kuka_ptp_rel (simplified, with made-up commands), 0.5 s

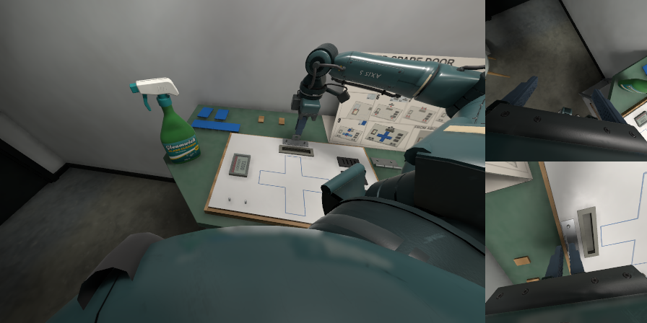R joints 110 85 -109 109 -88 90 -26, 376 -435 71, 0 0 -100, -76 65 0, 13. L joints 140 68 -99 120 -80 99 -122, 396 302 309, 46 7 -88, 14 -99 -1, 105. Torso joints 307. Base. Head -31 49. Camera 96 -40 419, 56 -34 -76, -52 -86 0

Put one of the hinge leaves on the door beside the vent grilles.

R: PTP_REL {A1 3.00, A2 -0.79, A3 4.74, A4 -1.06, A5 2.93, A6 7.18, A7 0.07}
